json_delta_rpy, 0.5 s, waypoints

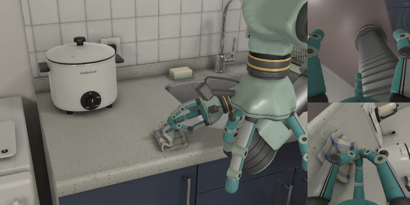R 390 -475 909, 92 -22 -33, -2 -86 52, 1, tips 0 -8 147, 6 4 148, -8 6 147. L 452 -22 1075, 0 0 -100, 0 -100 0, 142, tips 0 82 147, 71 -41 147, -71 -41 147. Camera 784 371 1398, -33 -85 -41, -93 37 0

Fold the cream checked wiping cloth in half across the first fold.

{"right": {"position": {"x": 15.8, "y": -4.2, "z": 4.6}, "rotation": {"roll": 1.5, "pitch": 0.2, "yaw": 3.0}, "grip": 0.31, "thumb": {"thumb_x": 0.0, "thumb_y": 31.4, "thumb_z": -23.1}, "index": {"index_x": -36.9, "index_y": -21.9, "index_z": -39.0}, "middle": {"middle_x": 36.7, "middle_y": -21.6, "middle_z": -36.0}}, "left": {"position": {"x": 0.0, "y": 0.4, "z": 0.1}, "rotation": {"roll": 0.0, "pitch": -0.1, "yaw": 0.0}}}
